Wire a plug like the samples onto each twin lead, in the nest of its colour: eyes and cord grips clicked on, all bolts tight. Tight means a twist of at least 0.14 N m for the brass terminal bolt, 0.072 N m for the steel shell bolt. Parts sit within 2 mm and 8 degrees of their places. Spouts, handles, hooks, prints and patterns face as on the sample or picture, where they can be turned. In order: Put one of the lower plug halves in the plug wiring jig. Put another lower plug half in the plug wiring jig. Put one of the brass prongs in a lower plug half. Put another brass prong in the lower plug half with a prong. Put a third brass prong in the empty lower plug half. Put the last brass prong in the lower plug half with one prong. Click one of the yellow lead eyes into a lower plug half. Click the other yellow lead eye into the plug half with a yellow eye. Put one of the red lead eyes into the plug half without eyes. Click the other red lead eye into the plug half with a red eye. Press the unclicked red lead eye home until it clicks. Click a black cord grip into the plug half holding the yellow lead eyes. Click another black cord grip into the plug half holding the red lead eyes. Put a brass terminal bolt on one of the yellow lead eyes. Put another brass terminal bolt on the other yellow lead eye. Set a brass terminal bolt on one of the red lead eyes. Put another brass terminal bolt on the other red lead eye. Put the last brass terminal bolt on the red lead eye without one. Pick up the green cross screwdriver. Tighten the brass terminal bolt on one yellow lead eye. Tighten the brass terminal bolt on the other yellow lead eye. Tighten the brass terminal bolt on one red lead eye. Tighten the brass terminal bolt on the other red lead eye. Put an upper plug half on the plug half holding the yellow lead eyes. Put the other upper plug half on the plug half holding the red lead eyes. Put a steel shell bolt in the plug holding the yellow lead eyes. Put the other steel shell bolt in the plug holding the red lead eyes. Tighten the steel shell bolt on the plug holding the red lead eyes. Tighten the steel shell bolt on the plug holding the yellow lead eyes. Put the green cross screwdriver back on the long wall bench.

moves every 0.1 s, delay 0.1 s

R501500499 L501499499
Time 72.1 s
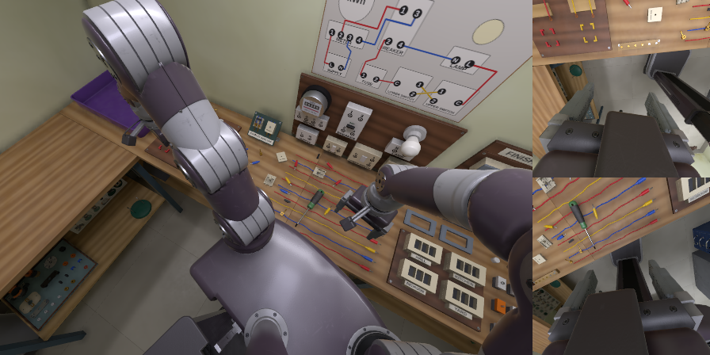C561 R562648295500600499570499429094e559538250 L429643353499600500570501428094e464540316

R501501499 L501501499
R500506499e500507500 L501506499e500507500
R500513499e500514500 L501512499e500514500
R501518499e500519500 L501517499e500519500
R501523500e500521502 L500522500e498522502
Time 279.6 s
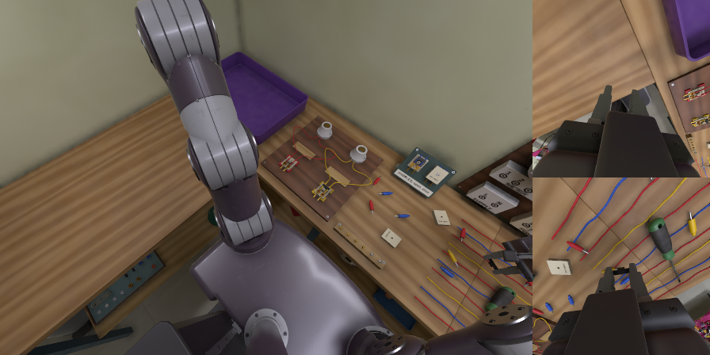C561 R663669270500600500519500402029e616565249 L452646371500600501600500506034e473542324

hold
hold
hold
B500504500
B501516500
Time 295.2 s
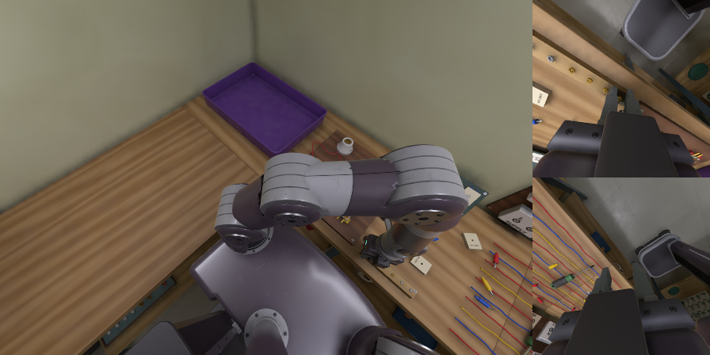C561 R637647183499600500405499468040e592541204 L582684279501600500407501536016e550565282

hold
L499499500500500500491
hold
hold
hold
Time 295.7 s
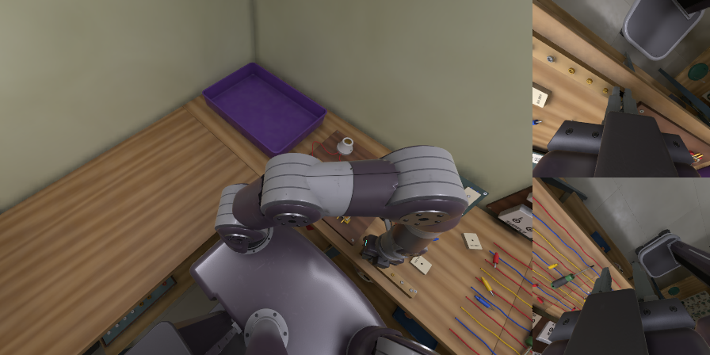C561 R637647183499600500405499468040e592541204 L583684279501600500407501536008e550565282

hold
L499499501500500500497
L499499501500500500504
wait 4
L499498500
L499496500
L499493500
L498490502
L496485509500497500500
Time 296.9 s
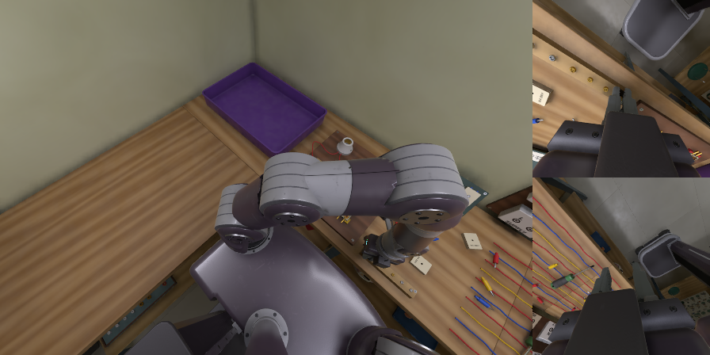C561 R637647183499600500405499468040e592541204 L583682279501600500407501536008e549564282

L493481519500493500500
L487485535500489500500
L482492547500485500500
L482497548500484501500
L483500544501485501500
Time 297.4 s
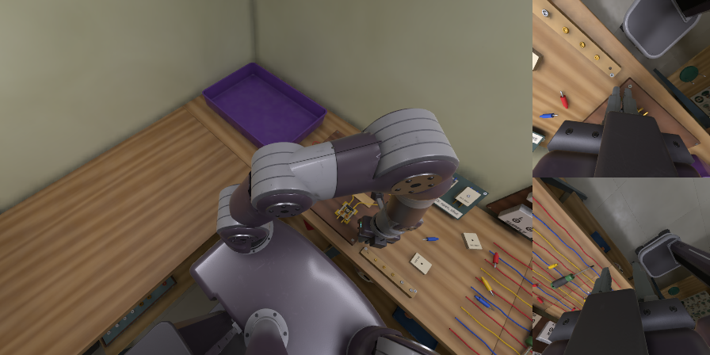C561 R637647183499600500405499467040e592541205 L578675293502600500402502520008e544557292

R499499500 L486501535501488500500
L489502526501492500500
L494505515501496500500
L498507505501498500500
hold
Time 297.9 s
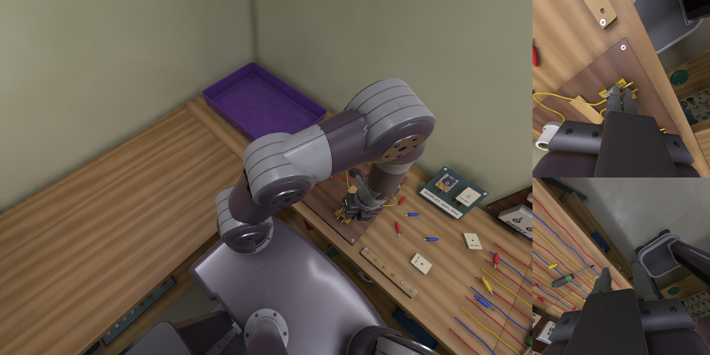C561 R638647183499600500405499468040e592541204 L572677310501600500400501501008e541557302

L499501500
L498500500
hold
hold
hold
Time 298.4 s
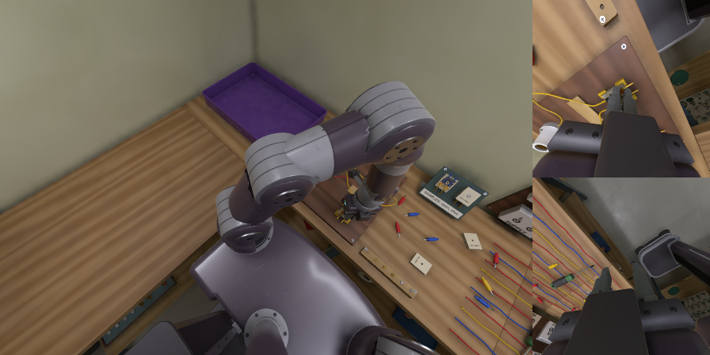C561 R637647183499600500405499468040e592541204 L572678310501600501400501500008e542558302

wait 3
L499501499
L499504498500501500500
L499505498
L499504499
L499503500
L499502500
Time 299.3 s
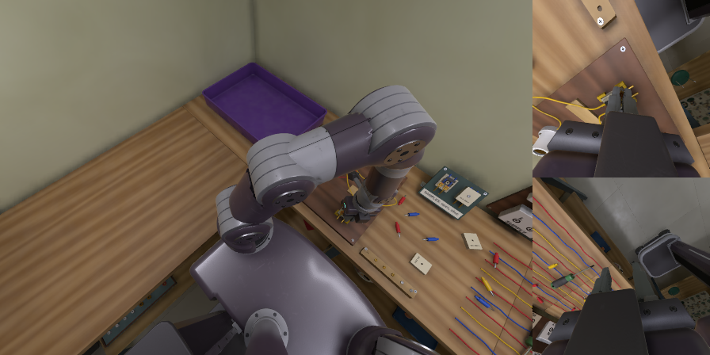C561 R637647183499600500405499468040e592541204 L572680309501600501400501501008e543560302

L499502500
hold
L499501500
L499501500
hold
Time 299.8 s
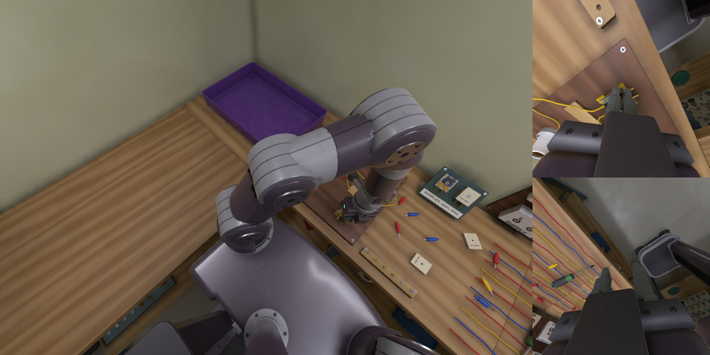C561 R637647183499600500405499468040e592541204 L572681309501600501400501501008e544561302

L499500500
hold
hold
L499500500500500500510
L499500500500500500507
hold
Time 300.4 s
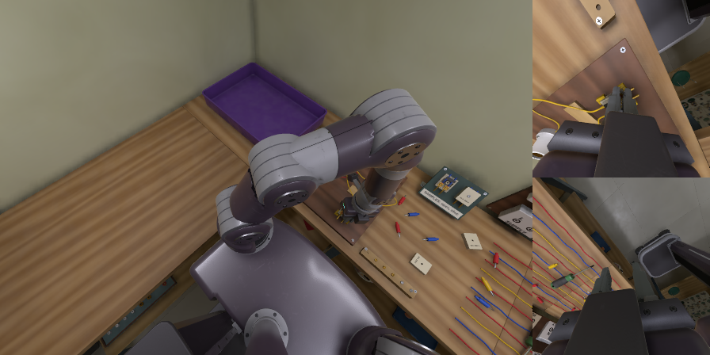C561 R637647183499600500405499468040e592541204 L572682309501600501400501501018e544561302

hold
hold
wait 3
L499493501
L500487500500498500500
L503485494500489500500
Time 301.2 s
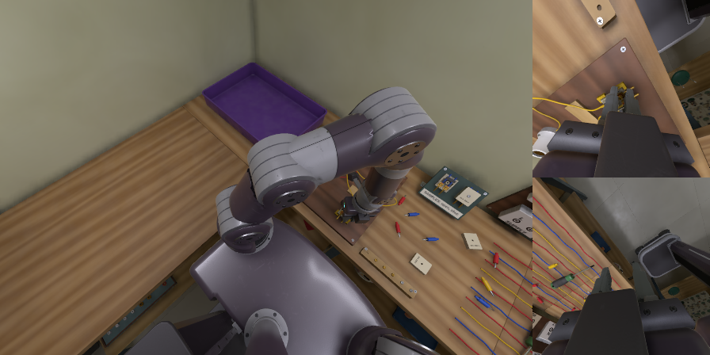C561 R637647183499600500405499468040e592541204 L572680309501600501400501501015e544560302

L506487487500479500500
L509492482499471500500
L512496479499466500500
L513498479500464500500
L512499479500463499500
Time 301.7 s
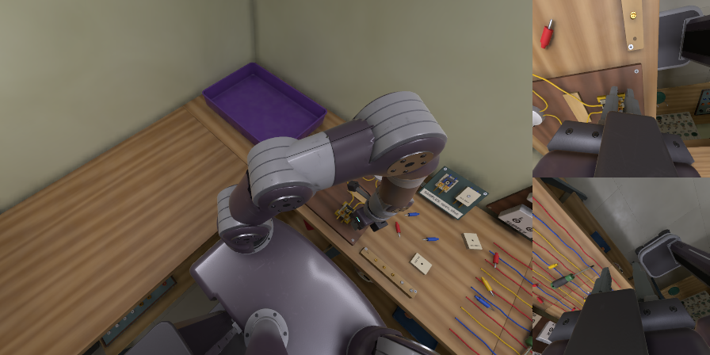C561 R637647183499600500405499468040e592541204 L577675300501600501411501454015e543557297

L512500478499463499500
L512500478499463500500
L512499479499464500500
L512499479499464499500
L512499479499464499500
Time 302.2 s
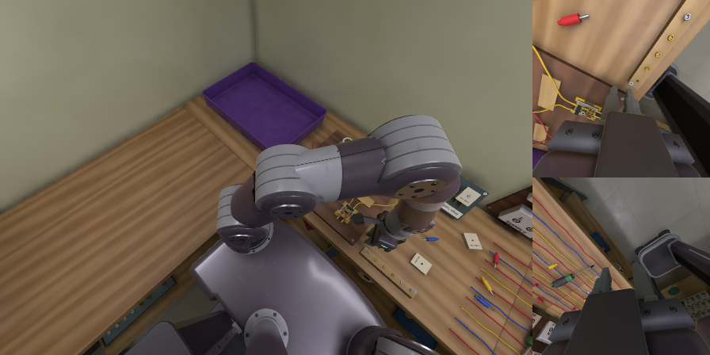C561 R637647183499600500405499468040e592541204 L584675288501600501462501407015e546560289

L512500479499465499500
L511500481499468500500
L509500484500472500500
L507500487500478499500
L504502491499483499500
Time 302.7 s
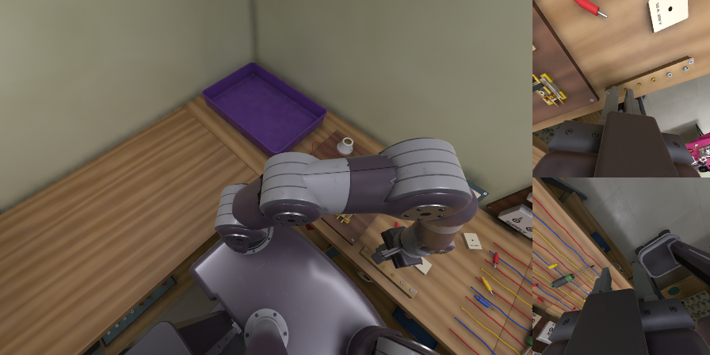C561 R637647183499600500405499468040e592541205 L591675278501600501522501402015e549562283

L502505495499491500500
L500506499
hold
L499501500500500499500
hold
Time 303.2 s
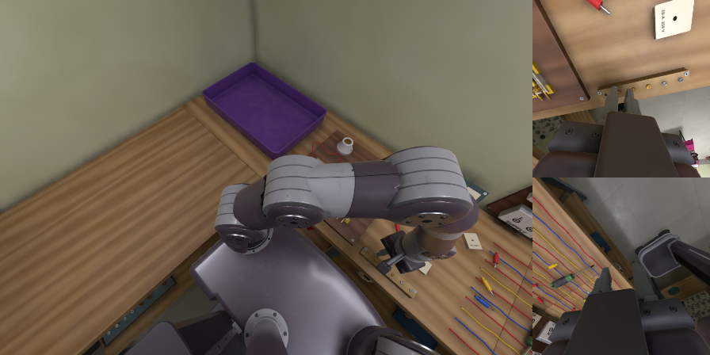C561 R637647183499600500405499468040e592541205 L592678276501600500533500405015e550565281

L499499500500500500500
hold
hold
hold
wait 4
L498504501
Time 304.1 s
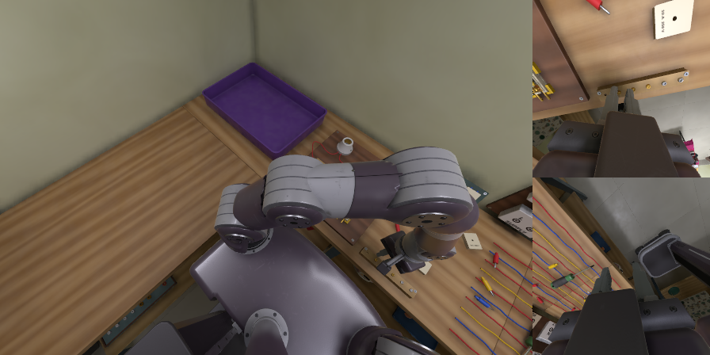C561 R637647183499600500405499468040e592541205 L592678276501600500533500406015e551565281

L497508501
L497511501
L498511501500501500500
L498509501
L499506501
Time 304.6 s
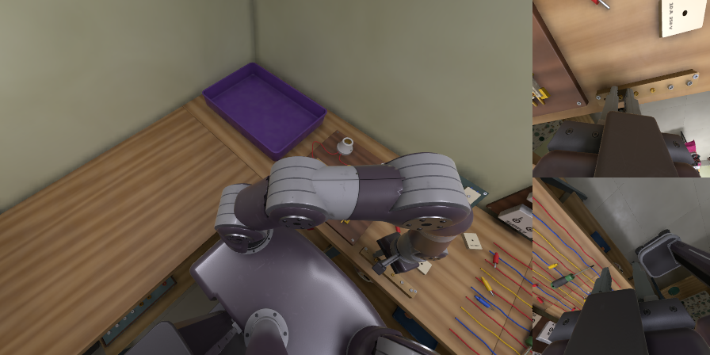C561 R637647183499600500405499468040e592541205 L591683276500600500532500405015e552568281

L499503501
hold
hold
L499500500500500499491
hold
L498500500500500500500
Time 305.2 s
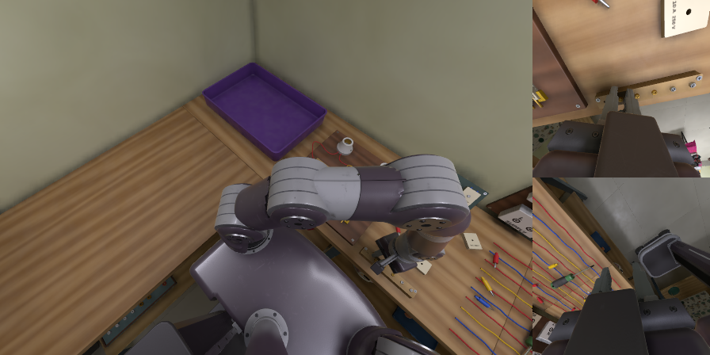C561 R637647183499600500405499468040e592541205 L591684277501600500532500405011e553569281

L498500500
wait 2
L499499500
L499497500
L499494500
L499491501500499500500
